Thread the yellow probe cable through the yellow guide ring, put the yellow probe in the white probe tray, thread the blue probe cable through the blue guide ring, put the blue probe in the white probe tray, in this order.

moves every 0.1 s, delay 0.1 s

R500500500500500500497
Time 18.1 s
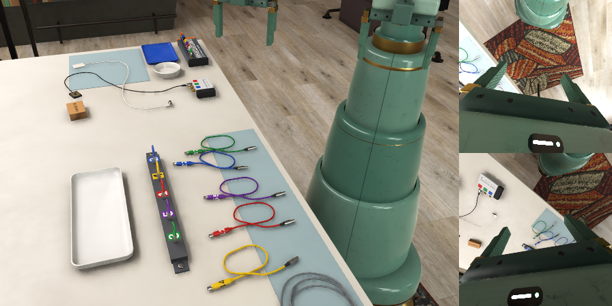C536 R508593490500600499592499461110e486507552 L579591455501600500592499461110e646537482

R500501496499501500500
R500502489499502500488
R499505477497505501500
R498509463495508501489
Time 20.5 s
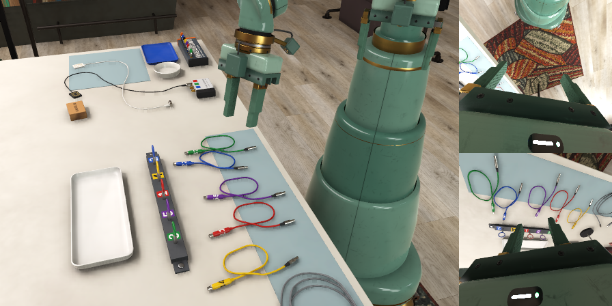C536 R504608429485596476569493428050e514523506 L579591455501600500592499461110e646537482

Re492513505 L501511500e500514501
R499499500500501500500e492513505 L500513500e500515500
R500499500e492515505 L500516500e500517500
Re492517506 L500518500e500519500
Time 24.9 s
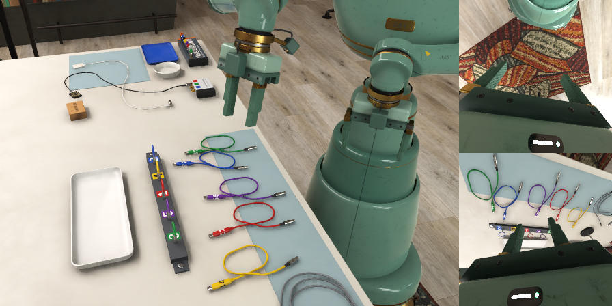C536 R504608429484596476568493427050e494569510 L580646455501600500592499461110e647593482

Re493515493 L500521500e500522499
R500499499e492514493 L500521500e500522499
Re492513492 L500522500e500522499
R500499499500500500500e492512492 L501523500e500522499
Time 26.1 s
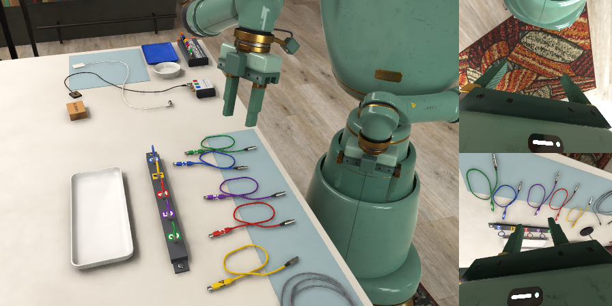C536 R504608429484596476568493427050e483584501 L580675455501600500592499461110e647621480

Re488503491 L500521500e500522499
Re488502491 L501521500e500522499
Re488502491 L500520500e500522499
Re489502491 L500521501e500522498
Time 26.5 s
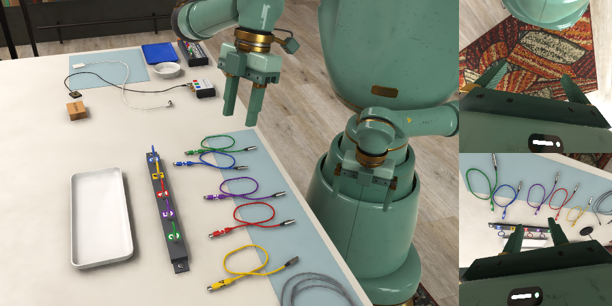C536 R504608429484596476568493427050e478585497 L580684455501600500592499461110e647631480

R500500499e489501491 L500521500e500522498
Re489500491 L500521500e500522499
Re490500492 L500521500e500522499
Re491501492 L500521501501500500500e500522499
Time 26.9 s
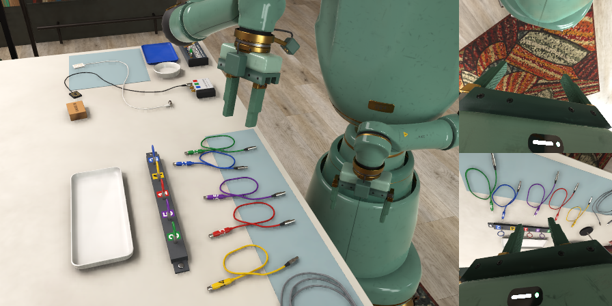C536 R504608428484596476568493427050e473586493 L579693455501600500592499461110e648640479

Re491501492 L500520501e500521499
Re492501493 L500520500e500521499
Re492501493 L501519500e501521498
Re493501493 L501519500e501521499
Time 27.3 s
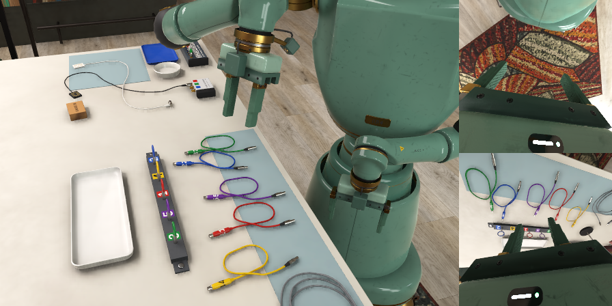C536 R504608429484596476568493427050e469586490 L579702455501600501592499461110e648649479

Re493501493 L500518500e500521499
Re493501493 L500517500e499521500
Re494501493 L500516500e500521500
Re495501494 L500516501e500518500
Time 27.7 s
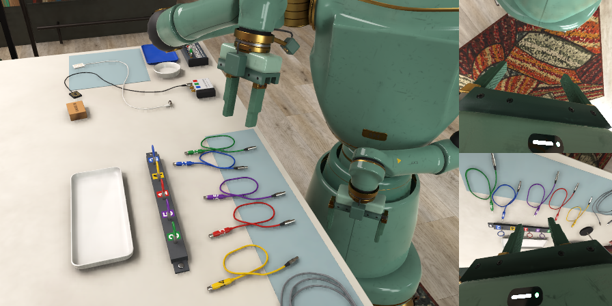C536 R504608429484596476568493427050e466587487 L580710455501600500592499461110e648658479

Re496501496 L500515500e500515499
Re497501496 L500514500e500514498
Re497502496 L500513500e501513498
Re497502497 L500512500e501512499
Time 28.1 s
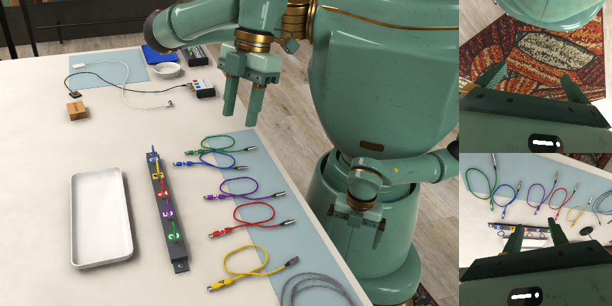C536 R504608429484596476568493427050e465587485 L579717455501600500592499461110e648665478

R501501500e498501497 L500510500499500500500e501510499
Re498501498 L500509500e501509499
Re498502498 L500509500e501509499
L501507500e501508499
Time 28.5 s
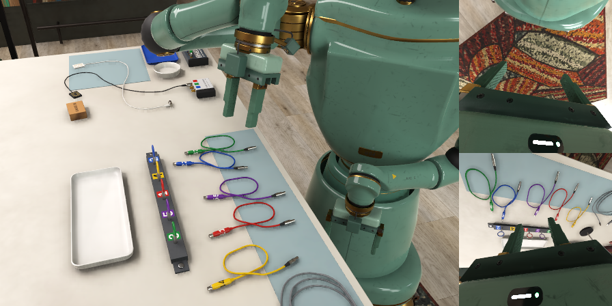C536 R504608429484596477568494427050e464587484 L579721455501600500592499461110e648670478

R500500500 L501506500e501506499
L500505501e500504499
L500503500e500503499
L500502500e500502500
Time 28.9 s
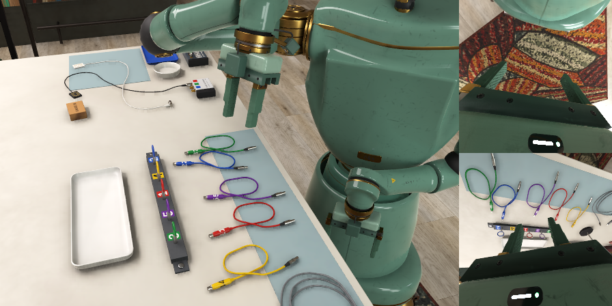C536 R504608429484596477568494427050e463587483 L579724455501600500592499461110e648673477

hold
hold
hold
R500501494
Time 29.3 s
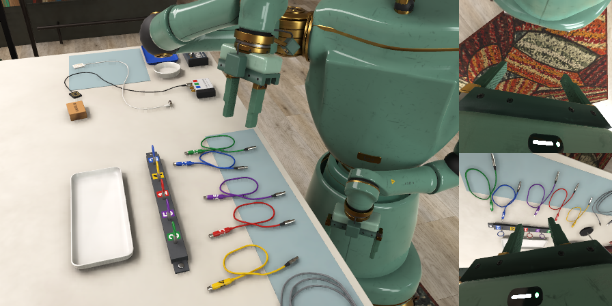C536 R504608429484596477568494427050e463588483 L579724455501600500592499461110e648673477

R500503485499502500500e503497493
R499506472499504501500e506494487
R498507461499506501500e510493480
R498508454499507501500e514491475
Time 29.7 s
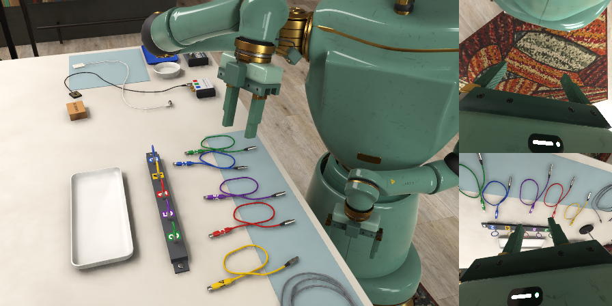C536 R504610420483596477565494425050e464586480 L579724455501600500592499461110e648673478

R498510450498507502500e517492472
R498509448498508502500e520500468
R498509448498508502500
R498510448498507502500
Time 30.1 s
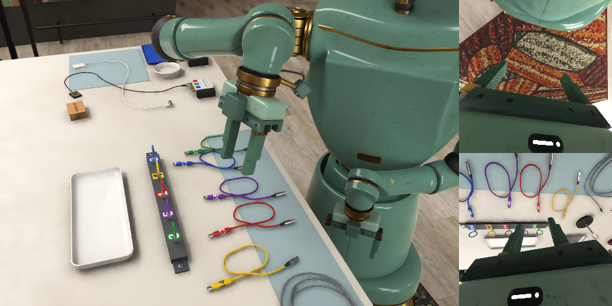C536 R503614399478595479556494417050e472584467 L579724455501600500592499461110e648673477

R498510449497507502500
R498510448497508502500
R498512449498507502500
R500519459500506498500
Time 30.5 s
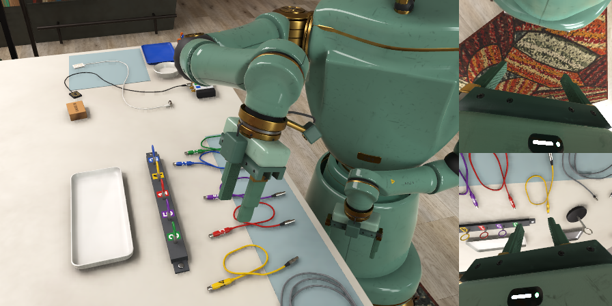C536 R502618377473594480547494412050e484587452 L579724455501600500592499461110e648673477

R502525471501504495500
R502523485501502494500
R502516495501501495500
R501507500
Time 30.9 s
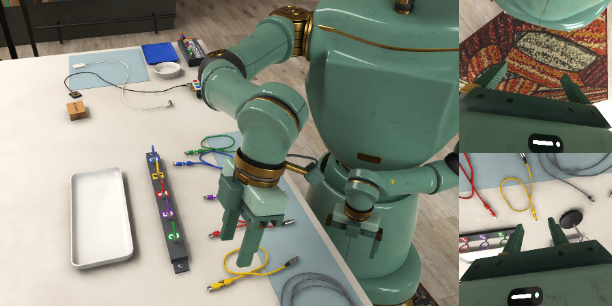C536 R502627366479596484541493409050e496592443 L579725454501600500592499461110e648673477

R501503501500500499500
hold
hold
hold
hold
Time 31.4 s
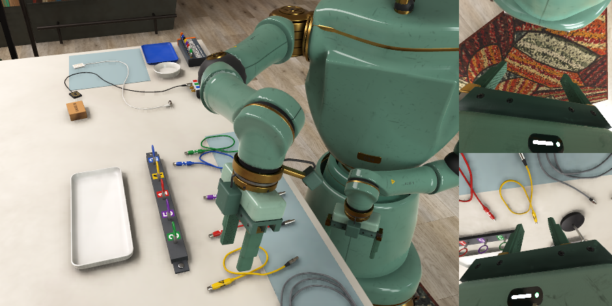C536 R502629366481597484541493409050e496593443 L579725455501600500592499461110e648673477

hold
R500498501
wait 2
R501500500
hold
R500501500500500499495
R498504500501499498500
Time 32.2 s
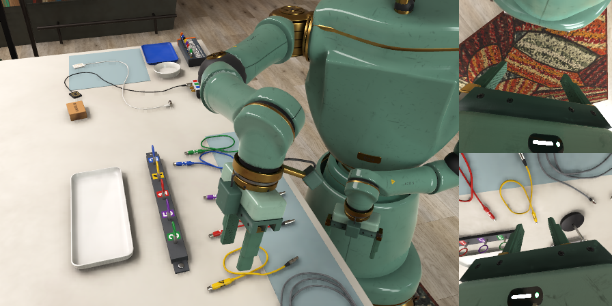C536 R502628366481597484541493409050e496593443 L579725455501600500592499461110e648673477

R496511499502499496477
R493518497503499493500
R492523497504499490489
R493526498504500490500
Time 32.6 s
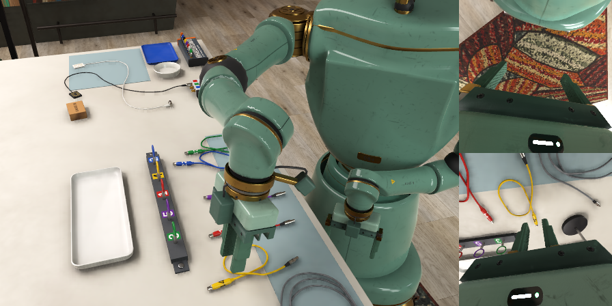C536 R500633365487598486542493409027e497595443 L579725455501600500592499461110e648673477

R496522499503500492500
R499515500502500495500
R501508501501500497500
R504503502
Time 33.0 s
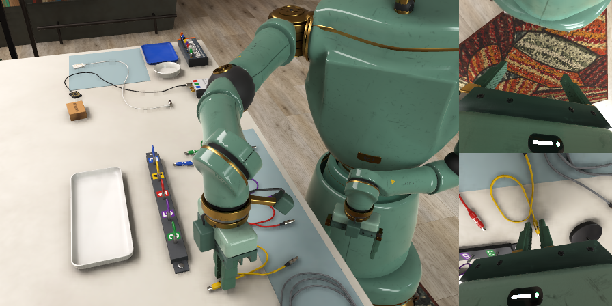C536 R498642364499600491541493409016e501598441 L579725455501600500592499461110e648673477

R506500503
R509499504
R509499504
R507499504
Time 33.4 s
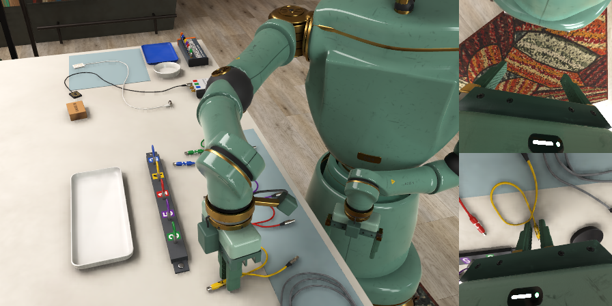C536 R501643365500600492541493409016e499600441 L579725455501600500592499461110e648673477

R505499503
hold
hold
R500499501500500500484
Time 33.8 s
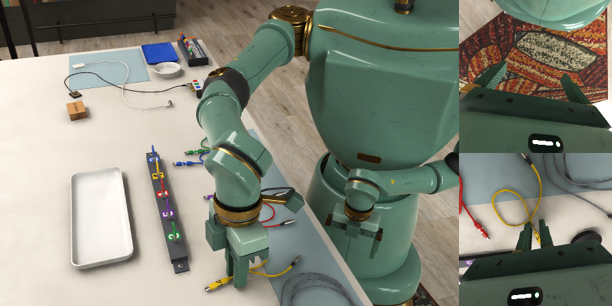C536 R503643366500600492541493409016e498601442 L579725455501600500592499461110e648673477

hold
hold
R501500500
hold
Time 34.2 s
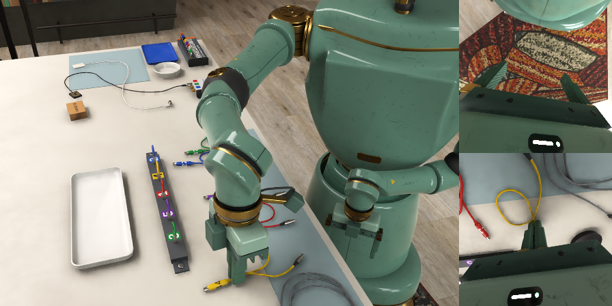C536 R503643367500600492541493409002e498601442 L579725455501600500592499461110e648673477

hold
hold
R500499500500500500511
hold
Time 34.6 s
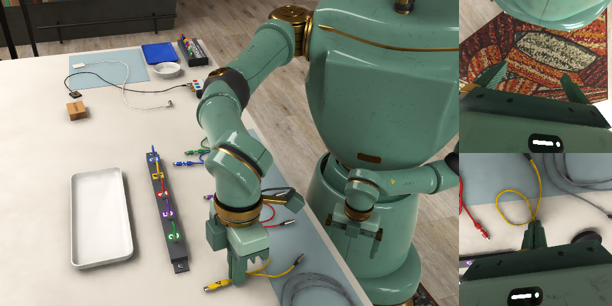C536 R503643366500600492541493409002e498601442 L579725455501600500592499461110e648673477

hold
hold
R499499500
R495500499
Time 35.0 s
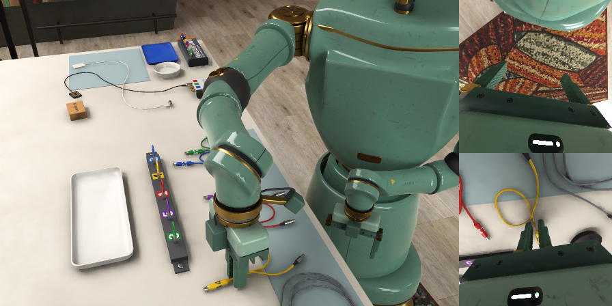C536 R503643366500600492541493409013e498601442 L579725455501600500592499461110e648673477

R495501498501500501488
R497500499
hold
hold
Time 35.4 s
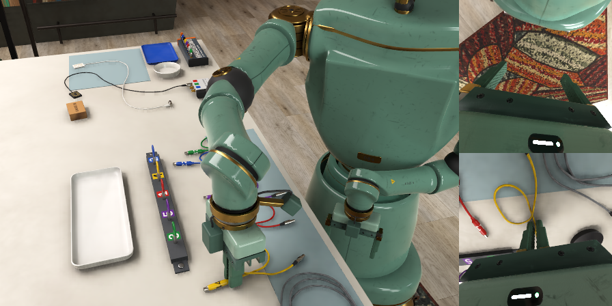C536 R501643366499600493541494409006e500600441 L579725455501600500592499461110e648673477

hold
hold
R500493500499500501500
R501483500497500502500
R504467502495500503500
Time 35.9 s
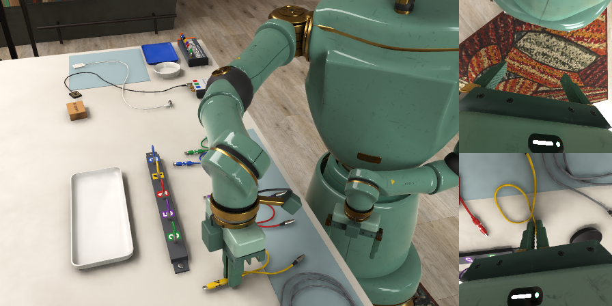C536 R501641365498600492541493409006e500599441 L579725454501600500592499461110e648673477

R507455503494500504500
R511449503494499505500
R514449504494499505500
R516448505493500505500
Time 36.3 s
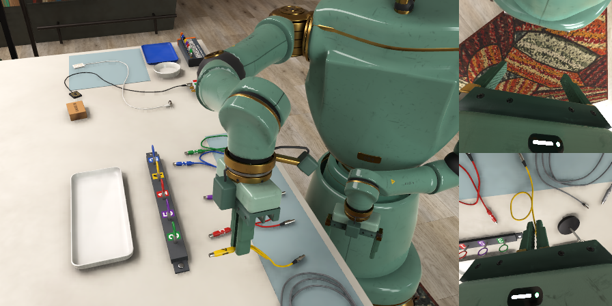C536 R505623367492598483542488410006e496593443 L579725455501600500592499461110e648673477

R517447505493500504500
R518447505494499504500
R518447505494499505500
R517447505493499505500
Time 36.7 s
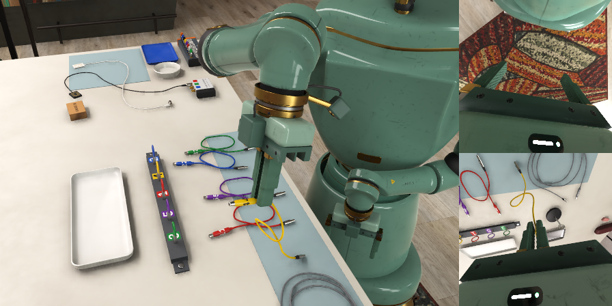C536 R512601369485595473544482412006e496581445 L579725455501600500592499461110e648673477

R516448506493499505500e511472504
R512449508493499505500e510473505
R508452510493499505500e507474507
R501456515493499505500e498478513
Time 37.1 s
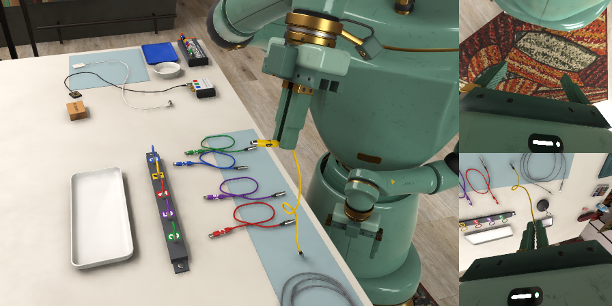C536 R518579371479591463547476415006e501568447 L579725455501600500592499461110e648673477

R496462519493499504500
R491470524495499504500e484481522
R489477530496499503500e478482527
R487485536498499502500e473486532
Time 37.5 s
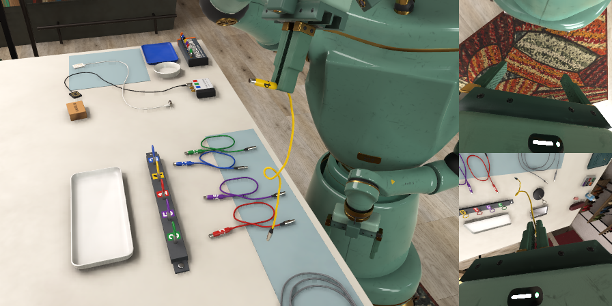C536 R516564380474585455550472418006e497559453 L579725455501600500592499461110e648673477

R484491541499499501500e471485538
R482495546
R480498551
R480500551
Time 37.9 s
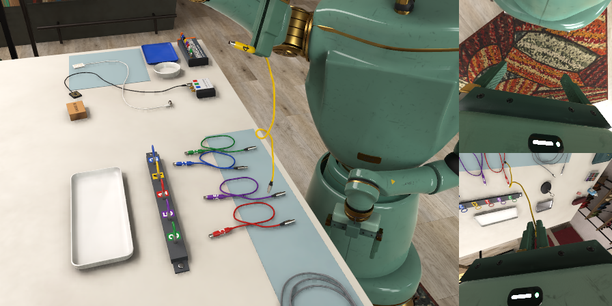C536 R509561398473583452551470419006e485553469 L579725455501600500592499461110e648673477

R481501549
R483503545502501499500
R485507542
R486513537503501498500
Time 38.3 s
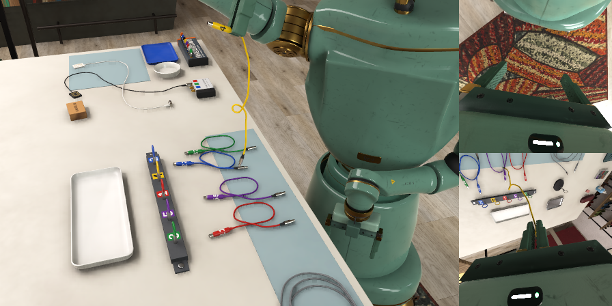C536 R501562418473584453551470419006e474553487 L579725455501600500592499461110e648673477

R488520531504502497500e484515525
R489528524504503496500
R490534518505503496500
R489541511507503495500
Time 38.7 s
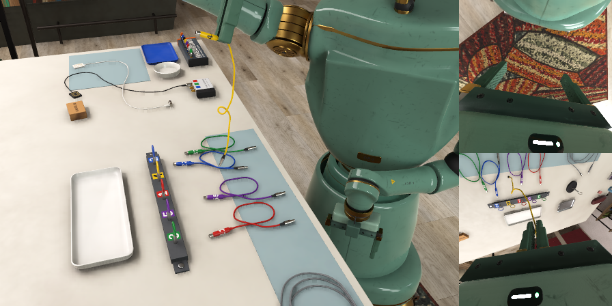C536 R496572430475587457547472416006e468559499 L579725455501600500592499461110e648673477

R488547505508504495500
R486550501510505494500
R485551499511505494500
R484552497511505494500
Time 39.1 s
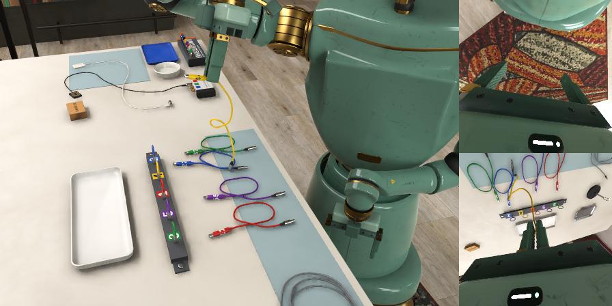C536 R491592432481593470540479411006e463569502 L579725455501600500592499461110e648673477

R484552497510505495500e492527496
R484551497509504495500
R485551497509504496500
R487549498508504496500
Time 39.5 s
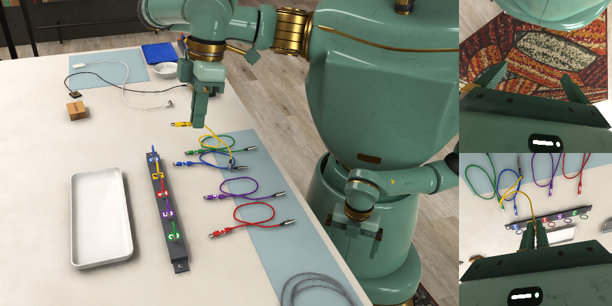C536 R484614430487598485532490406006e460580501 L579725455501600500592499461110e648673478

R489547498508503497500
R492536499506502497500
R497523499503501498500
R499510500501501499500
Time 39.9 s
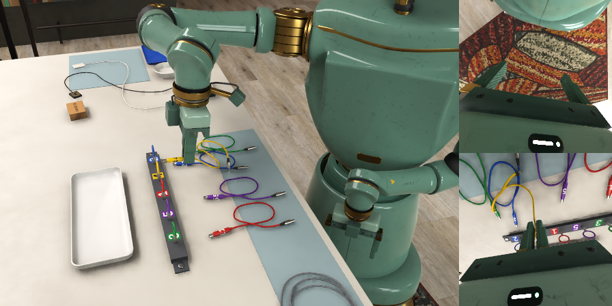C536 R479632429491600496528499404006e459588499 L579725455501600500592499461110e648673478

hold
hold
hold
hold
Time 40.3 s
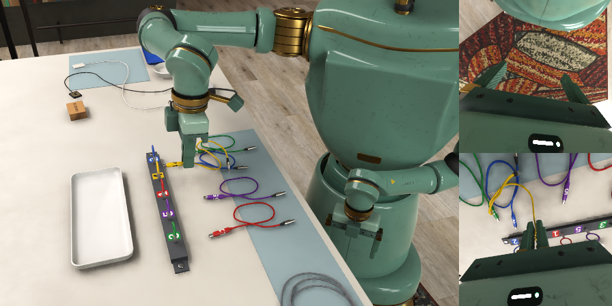C536 R479634429492600497528499404006e459589498 L579725455501600500592499461110e648673478

hold
hold
hold
hold
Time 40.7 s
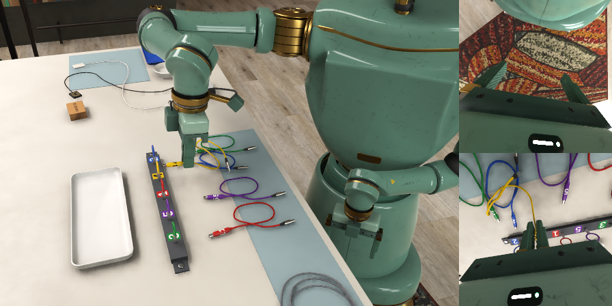C536 R479634429492600497528499404006e459589498 L579725455501600500592499461110e648673478

hold
hold
hold
hold
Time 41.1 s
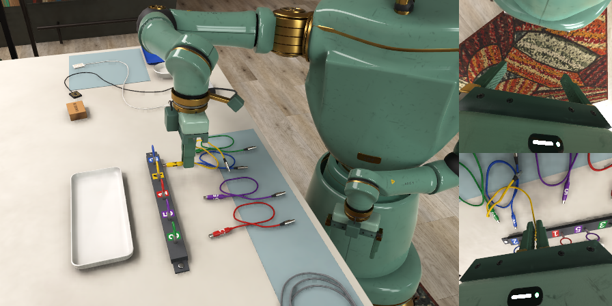C536 R479634429492600497528499404006e459589498 L579725455501600500592499461110e648673478

hold
hold
hold
hold
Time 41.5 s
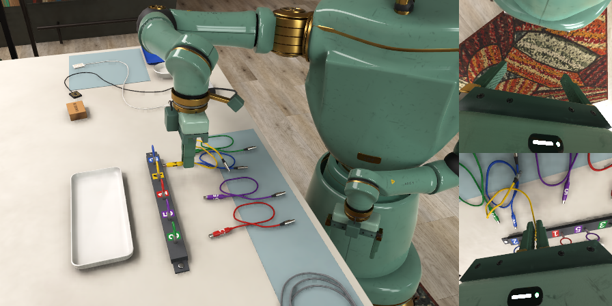C536 R479634429492600497528499404006e459589498 L579725455501600500592499461110e648673478

hold
hold
hold
hold
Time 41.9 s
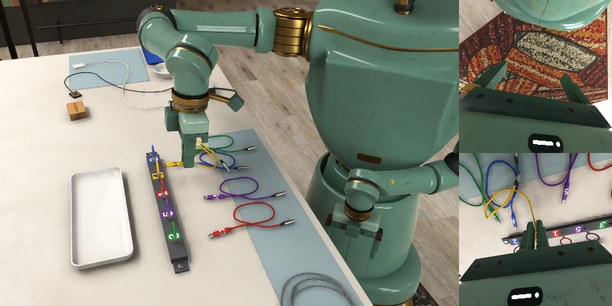C536 R479634429492600497528499404006e459589498 L579725455501600500592499461110e648673478

hold
hold
hold
hold
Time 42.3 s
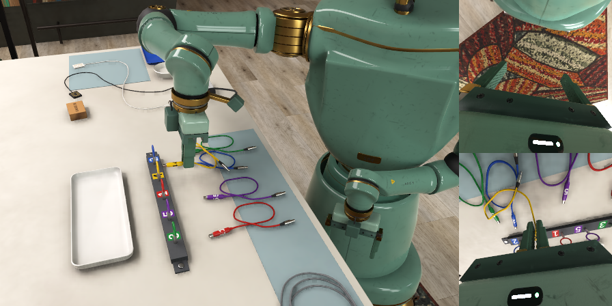C536 R479634429492600497528499404006e459589498 L579725455501600500592499461110e648673478

hold
hold
hold
hold
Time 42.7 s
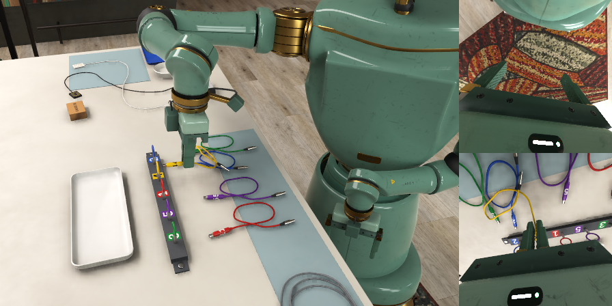C536 R479634429492600497528499404006e459589498 L579725455501600500592499461110e648673478

hold
hold
hold
hold
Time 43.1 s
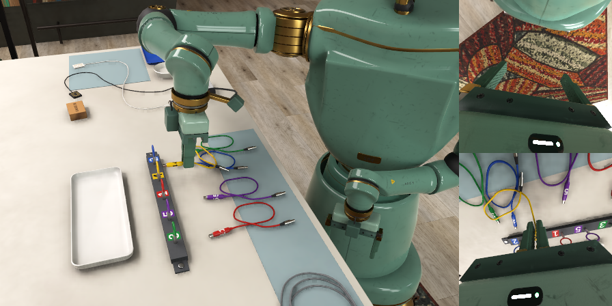C536 R479634429492600497528499404006e459589498 L579725455501600500592499461110e648673478

hold
hold
hold
hold
